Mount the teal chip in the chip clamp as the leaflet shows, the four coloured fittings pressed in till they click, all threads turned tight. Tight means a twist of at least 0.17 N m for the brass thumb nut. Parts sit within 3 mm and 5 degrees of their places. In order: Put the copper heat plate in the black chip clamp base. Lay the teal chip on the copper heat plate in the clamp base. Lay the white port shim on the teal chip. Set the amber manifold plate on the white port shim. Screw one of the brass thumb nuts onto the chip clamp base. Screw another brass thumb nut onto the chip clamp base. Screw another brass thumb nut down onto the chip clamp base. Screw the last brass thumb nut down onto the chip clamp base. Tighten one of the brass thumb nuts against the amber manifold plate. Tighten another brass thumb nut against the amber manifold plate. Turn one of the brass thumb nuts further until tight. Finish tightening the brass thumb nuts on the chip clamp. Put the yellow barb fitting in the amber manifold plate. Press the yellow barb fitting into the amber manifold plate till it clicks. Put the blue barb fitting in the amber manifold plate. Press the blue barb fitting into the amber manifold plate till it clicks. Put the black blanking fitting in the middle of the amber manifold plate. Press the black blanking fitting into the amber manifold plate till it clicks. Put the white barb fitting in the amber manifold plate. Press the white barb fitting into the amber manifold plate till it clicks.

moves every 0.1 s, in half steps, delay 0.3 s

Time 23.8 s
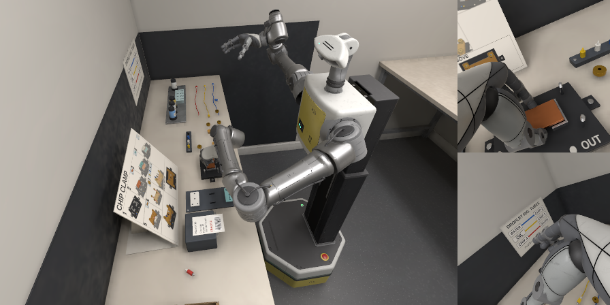C542 R502613551426544448441495580104t509490633i525612635m507613635r489613631e571643622 L474713467497596528599499514020t514475634i516427635m507452568r489454560e516664370

Lt499485497
Lt499484496
L501500499t499484496
Lt499484496
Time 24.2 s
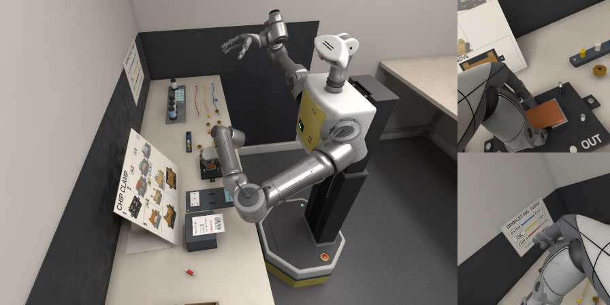C542 R502613551426544448441494580104t509490633i525612635m507613635r489613631e571643622 L474714467496596528599500513020t514476634i517427635m507452568r489454560e516666370

L503500497t499485497
Lt499485497
Lt499485497
Lt499485497
